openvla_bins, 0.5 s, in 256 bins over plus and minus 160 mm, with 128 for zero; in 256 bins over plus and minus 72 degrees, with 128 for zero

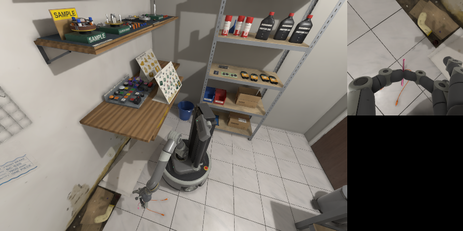R -281 740 1187, -45 75 48, -50 -66 56, 0, tips 0 -15 158, 30 95 176, 0 5 161, -30 103 174. Base. Camera 1689, 5 -75 -67

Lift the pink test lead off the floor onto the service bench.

130 102 105 128 128 128 0 128 128 128 128 128 128 128 128 128 128 128 128 128 128 128
